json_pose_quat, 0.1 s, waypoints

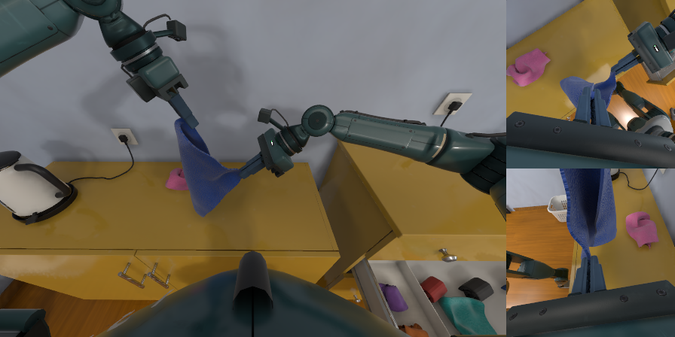R 425 22 492, -8 76 -64, 98 16 7, 3. L 448 135 624, 14 -32 -94, -75 -66 12, 4. Base. Head 0 43. Camera 112 0 798, 73 0 -68, 0 -100 0
{"right": {"position": [0.425, 0.022, 0.492], "rotation": [0.301, -0.576, -0.700, -0.296], "gripper": 0.003}, "left": {"position": [0.448, 0.135, 0.624], "rotation": [0.122, 0.901, -0.396, 0.130], "gripper": 0.004}, "base": [0.000, 0.000, 0.000], "head": [-0.001, 0.752]}

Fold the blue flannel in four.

{"right": {"position": [0.425, 0.016, 0.495], "rotation": [0.283, -0.587, -0.701, -0.291], "gripper": 0.000}, "left": {"position": [0.448, 0.133, 0.621], "rotation": [0.123, 0.918, -0.354, 0.128], "gripper": 0.000}, "head": [0.015, 0.752]}
